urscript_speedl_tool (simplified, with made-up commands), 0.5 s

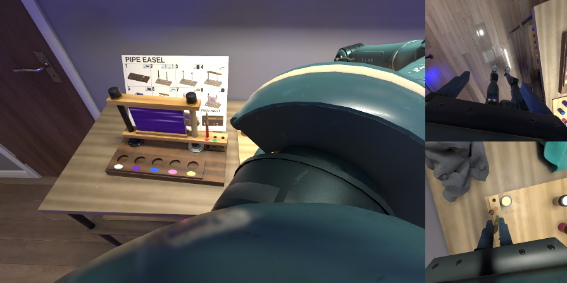R 465 451 561, 27 96 -1, -3 -1 -100, 13. L -388 256 -33, 0 100 0, 56 0 83, 110. Base. Head -56 48. Camera 593, 0 74 67, 100 0 0

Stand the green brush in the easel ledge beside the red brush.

right: speedl(in_tool([0.008, 0.000, -0.029, 0.00, 0.00, 0.00]), a=5)
right: rq_move(255)
left: speedl(in_tool([0.000, 0.000, 0.000, 0.00, 0.00, 0.00]), a=5)
left: rq_move(0)
set_base([0.000, 0.000, 0.000])
set_head([0.00, 0.00])
